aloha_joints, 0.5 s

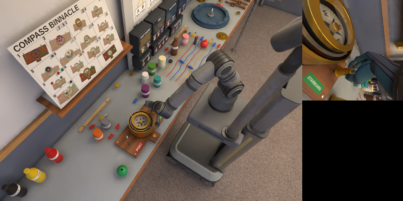R joints -55 26 4 113 -60 57 91, 366 254 87, 3 -43 -90, 100 1 2, 14, tips 12 26 104, 20 52 105, 5 52 105. Torso joints 528. Base. Camera 66 742 1069, 29 -45 -85, -83 -56 1
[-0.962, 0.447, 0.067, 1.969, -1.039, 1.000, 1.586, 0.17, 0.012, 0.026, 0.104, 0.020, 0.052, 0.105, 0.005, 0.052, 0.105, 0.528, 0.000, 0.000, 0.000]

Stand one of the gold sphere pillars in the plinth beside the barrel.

[-0.970, 0.503, 0.057, 1.970, -1.073, 0.966, 1.647, 0.01, 0.013, 0.043, 0.098, 0.019, 0.044, 0.102, 0.005, 0.044, 0.101, 0.528, 0.000, 0.000, 0.000]
